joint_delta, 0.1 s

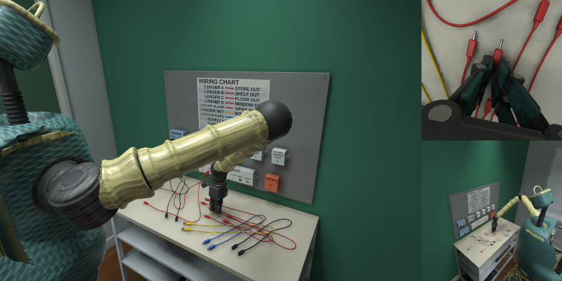R joints 112 39 37 110 -80 -42 -32, 677 -205 41, 0 12 -99, 100 0 0, 11. Torso joints 709. Camera -180 -747 766, 79 52 -34, 54 -84 -2

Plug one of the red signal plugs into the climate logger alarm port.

R538509505512527477527489 T499
